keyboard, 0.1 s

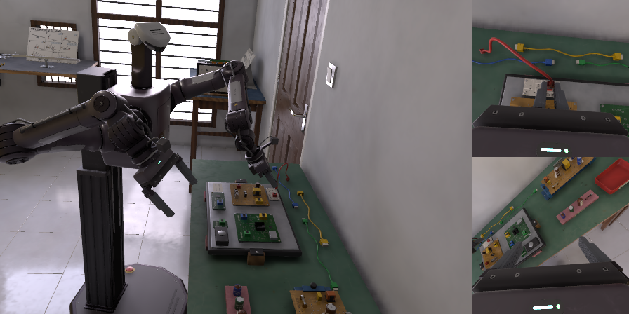R -95 500 883, 65 76 0, -37 32 -87, 110. L 201 663 1319, 59 80 5, 9 0 -100, 13. Base. Camera 768, 4 40 92, 100 -9 0

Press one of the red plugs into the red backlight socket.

L> d1 f3 x13
